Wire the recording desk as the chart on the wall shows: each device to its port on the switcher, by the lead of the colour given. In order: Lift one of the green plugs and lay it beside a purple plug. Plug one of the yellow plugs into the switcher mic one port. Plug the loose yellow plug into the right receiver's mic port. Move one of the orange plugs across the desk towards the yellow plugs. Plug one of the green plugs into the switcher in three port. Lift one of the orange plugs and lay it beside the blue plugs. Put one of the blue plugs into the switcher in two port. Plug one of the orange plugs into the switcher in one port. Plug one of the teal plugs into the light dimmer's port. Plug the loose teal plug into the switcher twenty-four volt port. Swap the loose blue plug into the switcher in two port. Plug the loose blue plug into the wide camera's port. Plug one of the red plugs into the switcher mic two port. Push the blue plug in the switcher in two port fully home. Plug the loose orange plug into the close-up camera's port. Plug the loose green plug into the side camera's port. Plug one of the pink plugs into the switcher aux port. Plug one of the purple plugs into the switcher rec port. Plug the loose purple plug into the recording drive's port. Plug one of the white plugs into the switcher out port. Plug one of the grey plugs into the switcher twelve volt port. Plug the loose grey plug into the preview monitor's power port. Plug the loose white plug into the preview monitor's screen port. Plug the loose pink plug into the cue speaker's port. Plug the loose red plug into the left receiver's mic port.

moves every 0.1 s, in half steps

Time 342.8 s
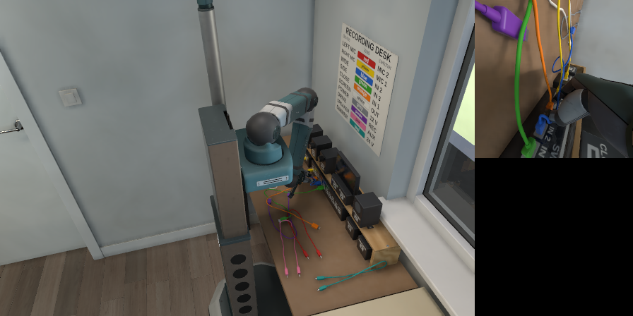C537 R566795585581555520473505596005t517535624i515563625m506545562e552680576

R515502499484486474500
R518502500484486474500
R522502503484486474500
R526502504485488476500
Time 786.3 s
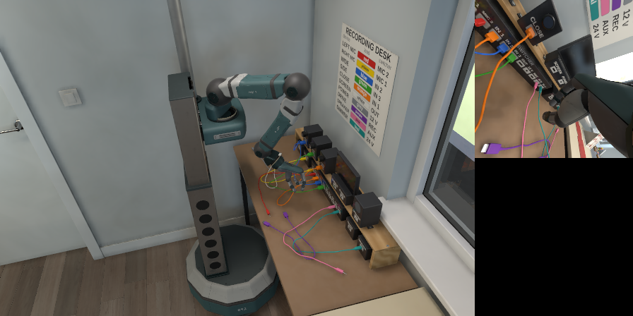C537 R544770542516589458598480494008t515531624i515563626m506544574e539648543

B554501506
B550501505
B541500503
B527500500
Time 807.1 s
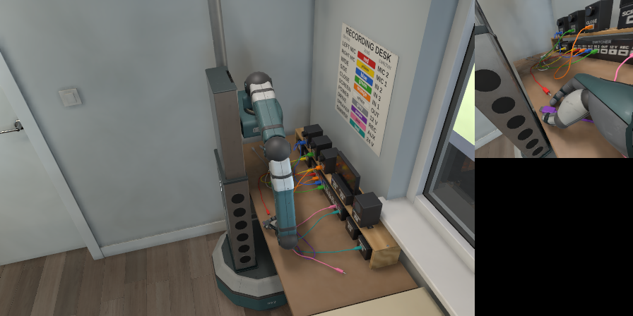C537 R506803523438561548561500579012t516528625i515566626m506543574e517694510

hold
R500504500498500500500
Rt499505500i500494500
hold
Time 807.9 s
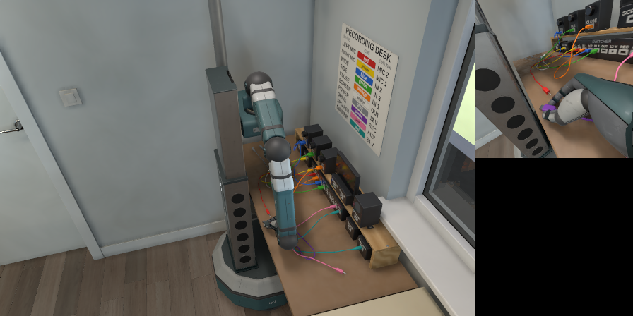C537 R506803523438561548561500579005t516533625i516562627m506543574e517694510

Rt500511496i502485495m500500498
Rt501518493i503480492m500500497
Rt501520493i503480492m500500497
Rm500500497
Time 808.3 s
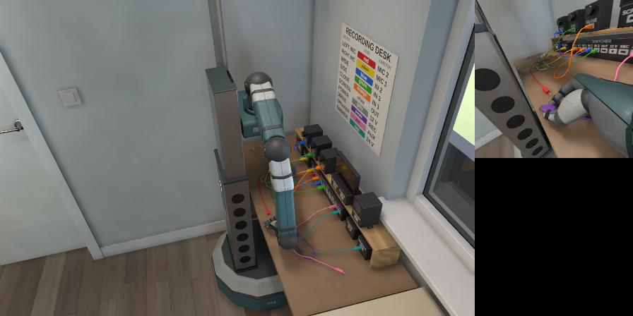C537 R506804523438561548561500579003t517533624i516560626m506544571e517694511

Ri503480492m500500497
Rm500500497
hold
Rm500500497
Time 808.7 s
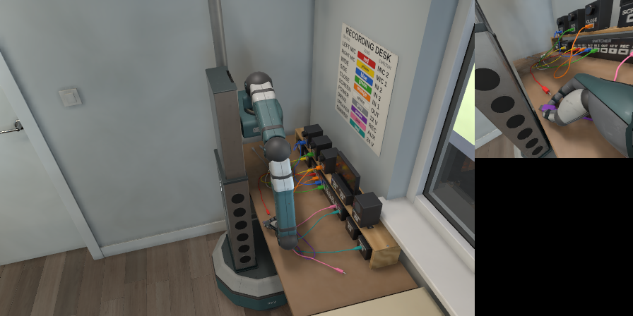C537 R506804523438562548561500579003t517534624i517560626m506544567e517694511

hold
R500498500
R500476500m500500497
R502452500500500502500t500516495i501482494
R510440502492502508500t500510497i500488496m500501498
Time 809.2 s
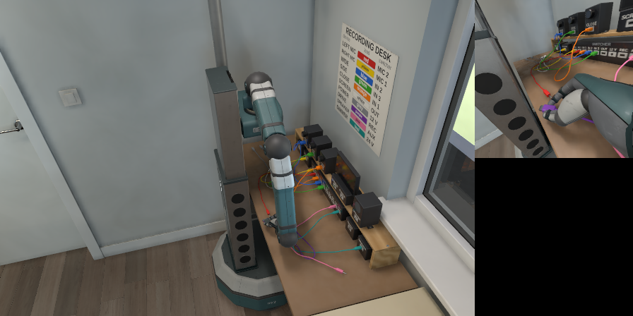C537 R506799523437562548561501579003t516534624i517560626m506544564e518688509

R515442506484504515500t501513496i501486495m500501499
R521458507477508519500t502515495i503484494m500501499
R522476509472510522500t502517494i503482493
R522484509472512522500t502519494i503481493
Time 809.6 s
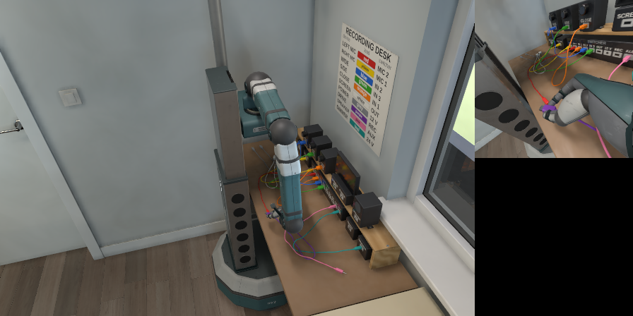C537 R510790524431560541563521575004t516533624i516559626m506545563e523671507

R523486507470514522500t502517495i503483494
R523488507471516520500t502515495i503485494
R523488507471516518500t501509497i502490497
R521490507472516516500t501510497i501489497
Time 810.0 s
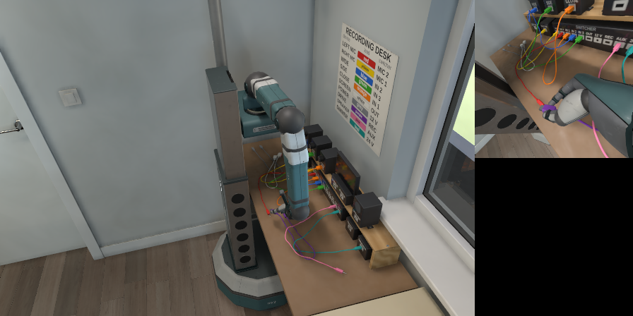C537 R515787526427557536565546560004t516533624i516560626m506545563e529661509

R521492507470518514500t501509497i501490497
R521494507471520512500i501489497
R521494507471520510500
R521496507473522508500
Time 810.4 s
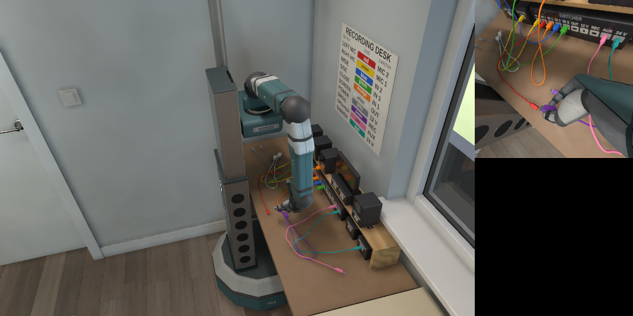C537 R520786527426558534567563539005t516533624i515560626m506545562e534653511

R519500506473522508500
R519502506472524506500t501512497i502487496
R519502506472524504500t501510498i502489497
R519504506473524502500t501511497i502489496
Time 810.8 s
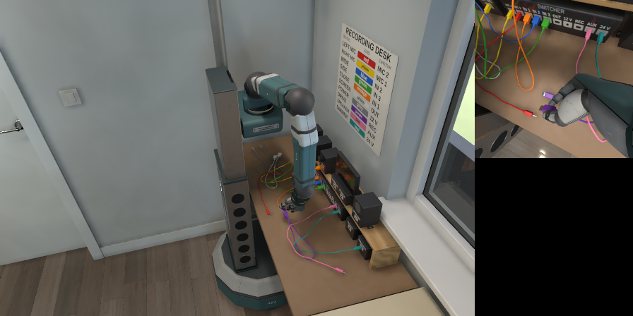C537 R525786529429561535569571514005t516533624i515560626m506545562e537647514

R521508507473526502500t501513496i502487495
R521510505475528500500t501511497i502488496
R519510506476528498500
R519510506474526496500t501509497i502489497
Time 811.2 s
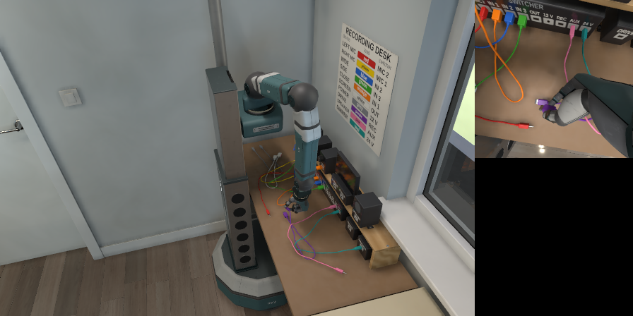C537 R530788531436568536568572487005t516533624i516560626m506545563e540645516

R519510506475528494500t501510497
R519510506477528493500
R517510506479526493500
R515510506483522492500
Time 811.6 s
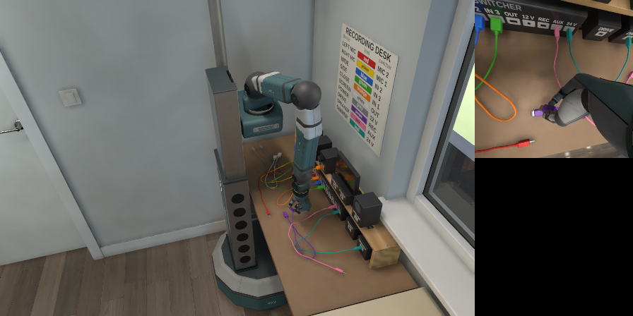C537 R535791532446576536566564462005t516533624i516560626m506545563e543644518

R511506505487516495500
R505502503495508497500
hold
hold
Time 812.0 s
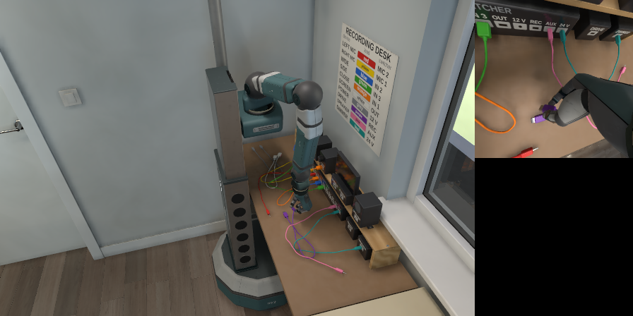C537 R536792533451580536564560453005t516533624i516560626m506545563e544645518

hold
B499500500
B490500500
R500500500 B478500500
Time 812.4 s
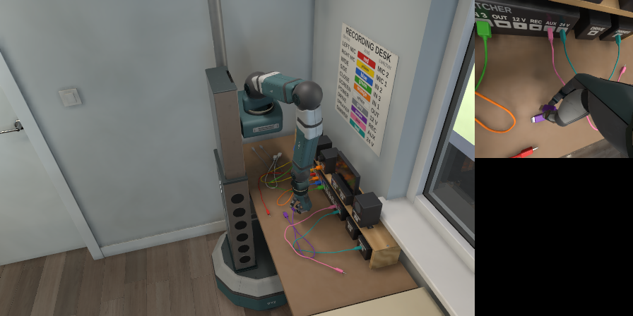C537 R536792532451580535564561453005t516533624i516560626m506545563e543645518

B472500499
B478500499
hold
hold
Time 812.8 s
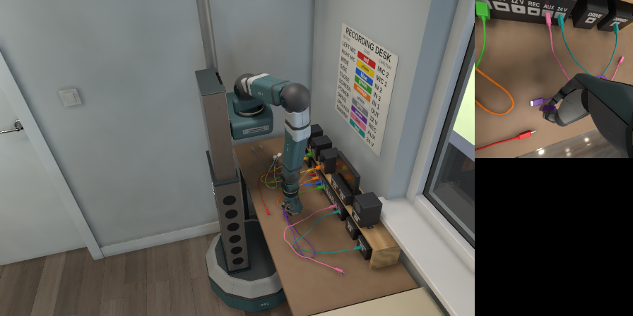C537 R526792530451580536565560453005t516533624i516560626m506545563e534645516

hold
hold
hold
hold
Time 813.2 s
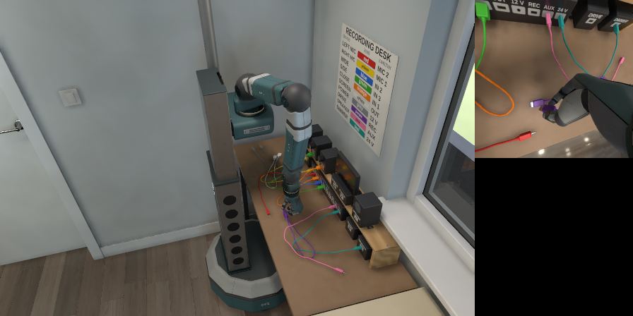C537 R527792530451580536565560453005t516533624i516560626m506545563e535645516

hold
hold
hold
R509494504493508496500
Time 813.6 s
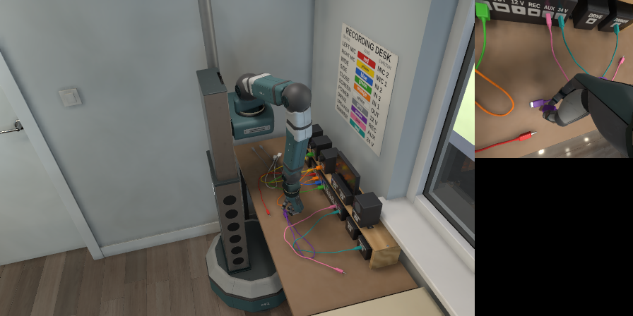C537 R527792530451580536565560453005t516533624i516560626m506545563e535645516

R519490506488518491500
R524486510482524488500
R526486510481526485500
R526484510483526484500t502511497
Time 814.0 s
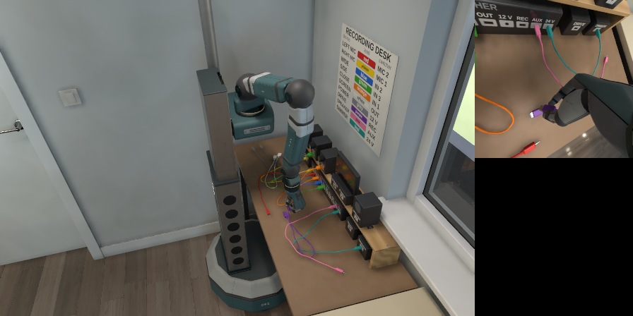C537 R532790532463587533560549437005t516533624i516560626m506545562e538642519

R528484511484526482500
R528486513484526480500t502510498
R526488512485526478500t502510497
R526490512487524476500
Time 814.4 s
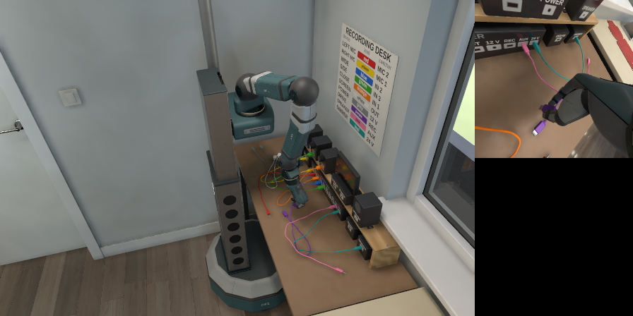C537 R538787534482595527553533421005t516533625i516560626m506545562e542642522

R526492512489524477500t502512496i502486495
R526496512489524475500t501510497i501488496
R524498512490522473500t501509498i501489497
R524500512492522473500t501511497
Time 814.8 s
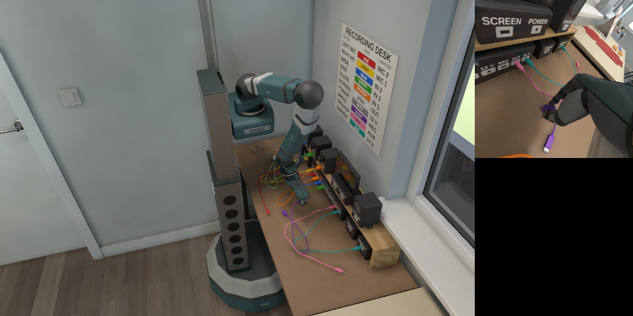C537 R545786536504598521543517411005t517533625i515560626m506545562e547648523

R526500510494522472500t501513496i502487496
R526504510495520470500t501511497i502488496
R524506512495520470500
R524508512497518469500t501512496i502487495
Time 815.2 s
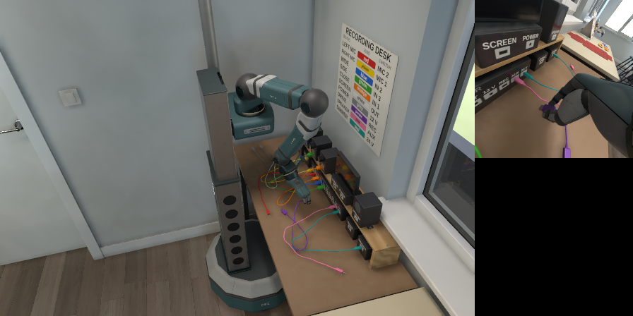C537 R551786538527595515531506405005t517533625i515560626m506545562e552657525

R524510510497518469500t501514496i503485495
R524514510499516467500t501516495i503483494
R524516510499516467500t501518494i503482493
R524516510502514466500t501516495i502483494
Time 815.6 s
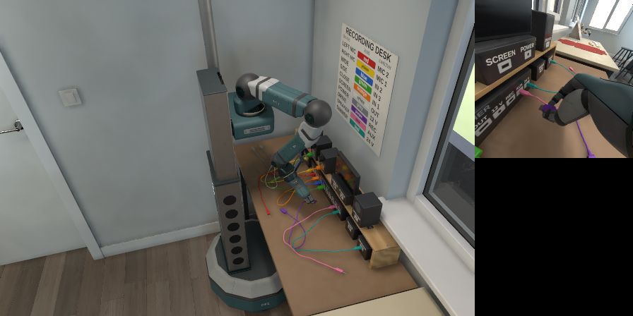C537 R557788540550586510520500402004t517533624i516560626m506545562e556670528

R524516510502514466500t501514496i502485495
R526516510504512464500t501512496i502487496
R526518510504510464500t501510497i502489497
R532522512505504468500t500509497
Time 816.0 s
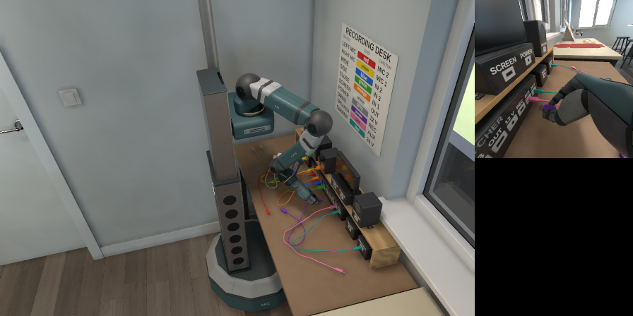C537 R563791542571570506510498401004t517533624i515560626m506545562e558684534

R539526511505500477500
R537522509503496486500
R532512505501494494500t501511497
R518504502t501510498i501490497
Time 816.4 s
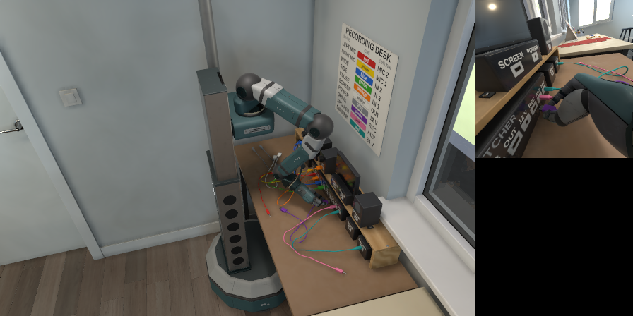C537 R571795543579561509512500401005t516533624i516560626m506545562e561690539

R506502501500498502500
Rt501510497
hold
R500498500
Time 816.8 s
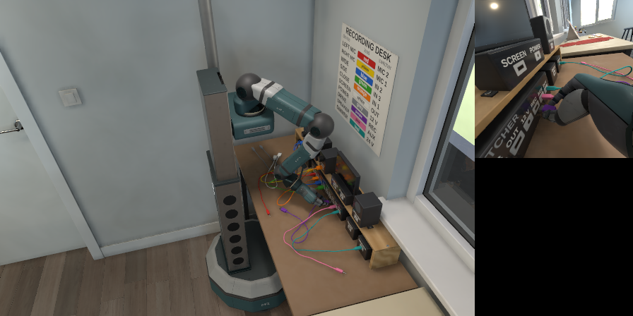C537 R572795544578562510513500401005t516533625i515560626m506545562e562690540

hold
hold
hold
R506500501500498500500
R510498502
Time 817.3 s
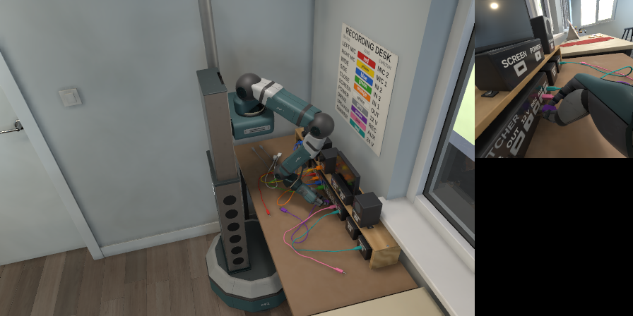C537 R572795544578562510513500401005t516533624i515560626m506545562e562689540

R510498500500498502500
R510498500501498502500
R510500502
R508500502500498500500
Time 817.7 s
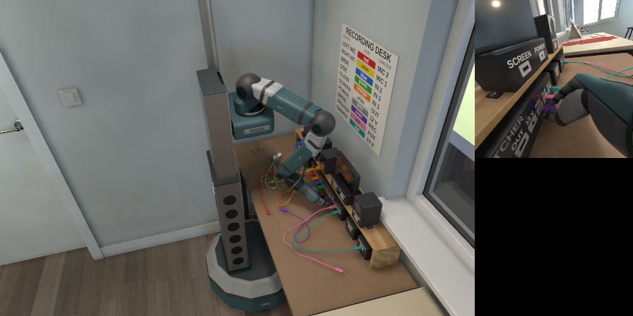C537 R574795544577562512515501401005t516533624i515560626m506545562e563687541

R510500500
R510500500500498500500t501511497i502487496
R508500500t501513496i502485495
Rt502515495i503483494
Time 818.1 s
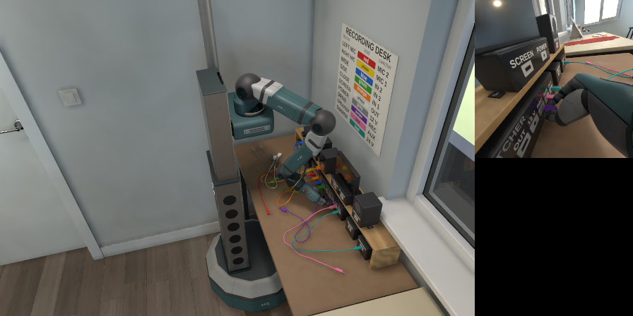C537 R575795544577563513516500401004t515534624i515560626m506545562e564687541

Rt503516494i503482493
Rt504518494i504480492
Rt504519494i504479492
hold
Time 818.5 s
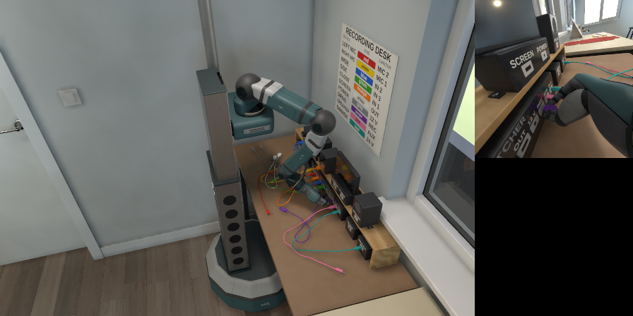C537 R575795544577563513516500401004t515534624i517560626m506545562e564687541

Rt503518494
hold
hold
R508502502510506492500t505525489i504472487
R509504504520512486500t505527489i504470486
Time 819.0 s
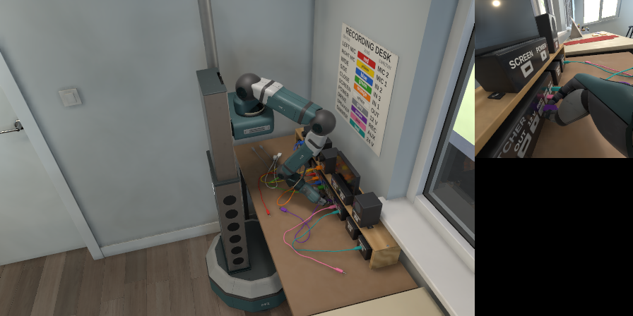C537 R576795544578561513514503401003t515535624i516560626m506545562e564687541

R511504505523514483500t505527488
R516504504524512483500
R521504505524512483500
R523502505522510485500t505525489i506468485
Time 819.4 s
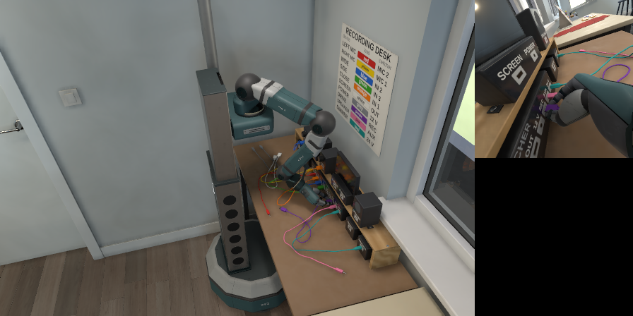C537 R577795545586549514506519402002t512537623i515562626m506545562e564689543

R518502504515506489500
R514502503505500497500
R508502500490494506500
R502500499479488512500
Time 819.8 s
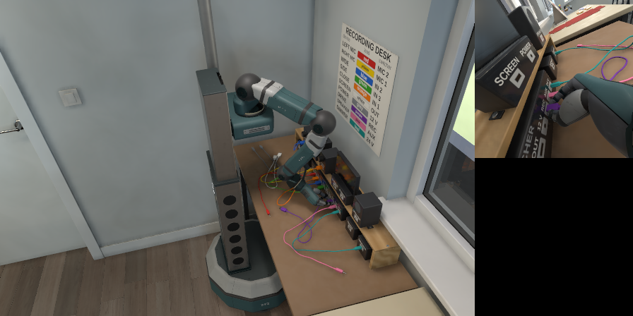C537 R577795545587546514504522403000t510538622i516563627m506545562e564689543

R499500498474484516500
R497500495474484516500
R499500498476486515500
R500498498480488514500t504523491i505472488
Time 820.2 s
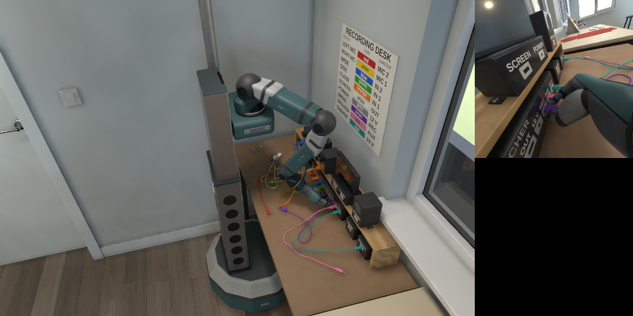C537 R577795545580559514513505401002t513536623i516561626m506545562e564688542

R500500498488492509500t503526489i505470486
hold
R498500500
hold
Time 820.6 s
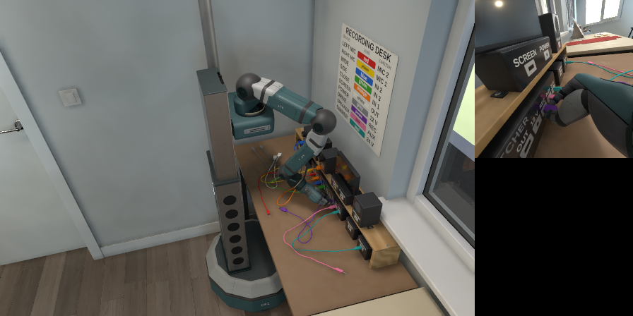C537 R577795544577562513517500401003t514535624i515560626m506545562e564687542

hold
R498500500t501521492i504477491
Rt500507498i501492498
Rt500499500i500501500
Rt500497500i500503500
Rt500495500i499505500
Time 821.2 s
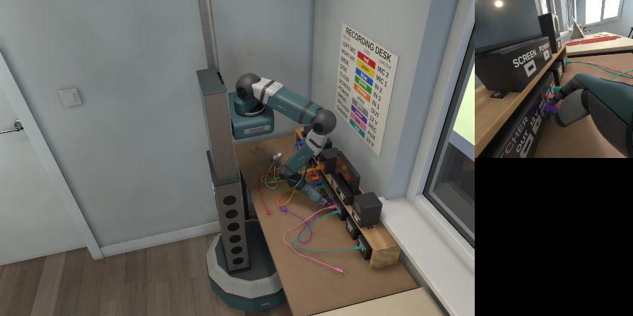C537 R577795544577562513517500401006t514532624i515562626m506545562e564687542

Rt501495500i500505499m500499505
Ri500502499m500499504
Rt501499500m500499508
R500498500m500500505
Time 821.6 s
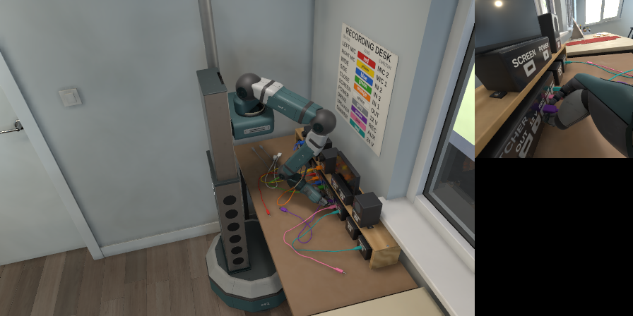C537 R577795544577562513517500401011t514528624i516565625m506544567e564687542

R493486494500502500500
R485474486500506500500m500500502
R483468469500510500500m500500502
R488470456500514500500m500500502
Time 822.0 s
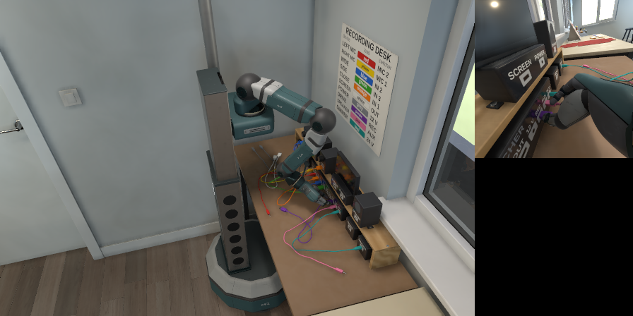C537 R574791541577563510512500401011t514528624i515566625m507543572e562683538

R494482466m500500502
R497494487500504500500m500500502
hold
hold
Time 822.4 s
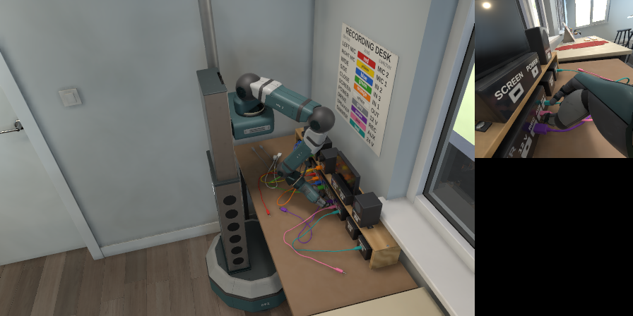C537 R573788537578563506508500400011t514528624i515566625m507543574e561680535

hold
hold
hold
R488494499492496508500t501497501i500502500
R473488500484492517500
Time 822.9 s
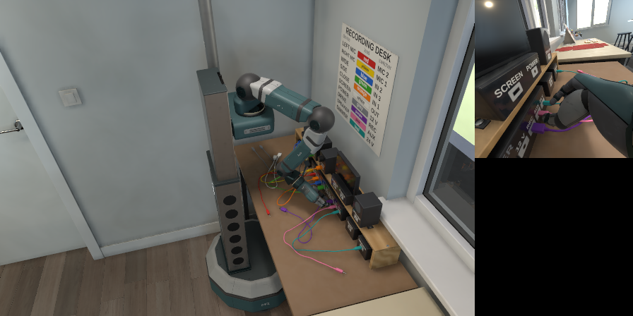C537 R572788536575566505510497401013t515527624i515566625m507543574e560680535

R463486500479490522500
R459484501476488523500
R461484501476488525500
R463486500478488526500
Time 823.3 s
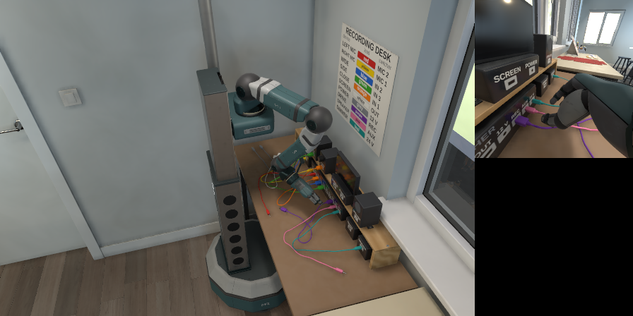C537 R563785536562578499520483404015t515526625i516567625m507544574e557677531

R467490501478486524500
R471492501478486524500
R475492502478484524500
R477494503480484526500
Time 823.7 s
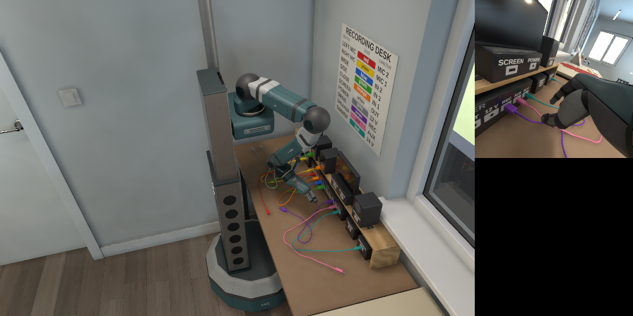C537 R556783536548588491535472410015t515526625i516567625m507544574e555675528

R480496506480482526500
R483498504480482524500
R485500505480482522500
R487500505482482523500
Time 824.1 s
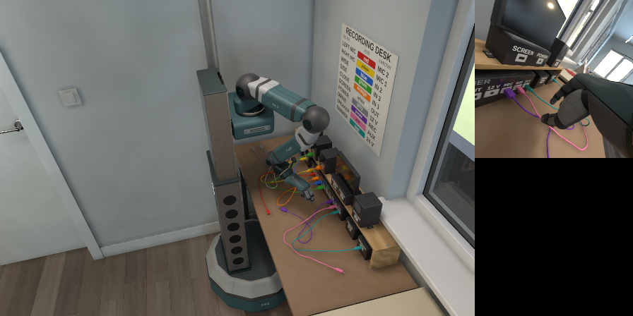C537 R552783537533593484551468420015t515526625i516567625m507544574e554674527

R491500504485484519500
R493498503489488514500
R495498503494494507500
R498500501
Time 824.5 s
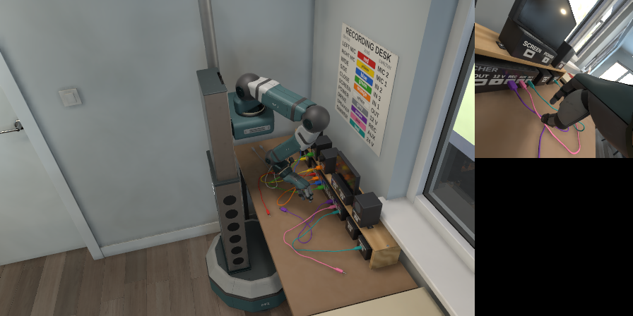C537 R550783537526594479560467427015t515526625i516567625m507544574e554673527

hold
hold
B499500500
B492500500
B479500500
